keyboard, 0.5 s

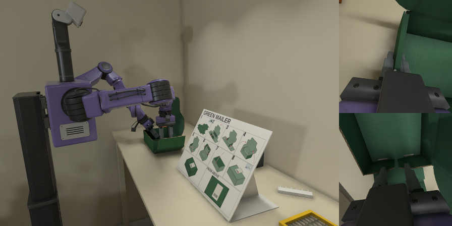R -33 395 1223, 1 100 1, 94 -1 35, 41. L -105 446 1444, 53 83 19, 34 0 -94, 14. Base. Camera 476, -1 21 98, 100 4 0

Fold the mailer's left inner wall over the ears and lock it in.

L> f11 s2 x2
